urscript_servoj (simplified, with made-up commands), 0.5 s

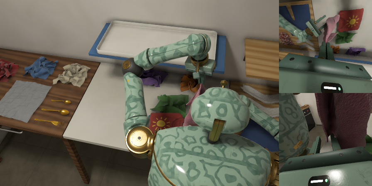R joints 58 33 -64 100 -71 77 -99, 363 16 201, -49 84 -21, 86 51 0, 32. L joints 114 24 -63 104 159 -135 -57, 399 54 431, 11 -19 -98, 27 95 -15, 2. Torso joints 318. Base. Camera -400 95 1217, 64 19 -74, 24 -97 -4
right: servoj([1.0080, 0.5701, -1.1157, 1.7369, -1.2372, 1.3517, -1.7232])
right: rq_move(180)
left: servoj([1.9859, 0.4142, -1.0995, 1.8190, 2.7683, -2.3547, -0.9956])
left: rq_move(250)
set_torso([0.318])
set_base([0.000, 0.000, 0.0000])

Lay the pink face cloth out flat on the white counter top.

right: servoj([0.9946, 0.5383, -1.1291, 1.7575, -1.2581, 1.2997, -1.6791])
left: servoj([1.9856, 0.4136, -1.0990, 1.8187, 2.7683, -2.3550, -0.9967])
left: rq_move(255)
set_base([0.000, 0.000, 0.0001])
